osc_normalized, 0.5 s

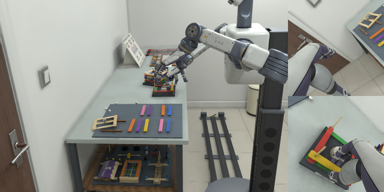R 464 -395 53, 0 1 -100, 100 9 0, 15, tips 15 31 125, 24 61 126, 6 61 126, -10 40 63, -21 39 57. L 374 388 368, 0 0 -100, -100 0 0, 96, tips 15 12 123, 21 -106 124, 4 -106 125, -13 -107 122, -28 -104 102. Base. Camera 236 1556 761, 20 -91 -37, -98 -20 -6

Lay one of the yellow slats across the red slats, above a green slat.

[0.000, 0.001, -0.003, 0.000, 0.000, 0.000, 0.47, -0.001, -0.040, 0.004, -0.003, 0.038, 0.000, 0.003, 0.050, 0.004, 0.001, -0.001, 0.013, 0.000, 0.000, 0.000, 0.000, 0.000, 0.000, 0.000, 0.000, 0.000, -1.00, 0.000, 0.000, 0.000, 0.000, 0.000, 0.000, 0.000, 0.000, 0.000, 0.000, 0.000, 0.000, 0.000, 0.000, 0.000, 0.000, 0.000, 0.000]
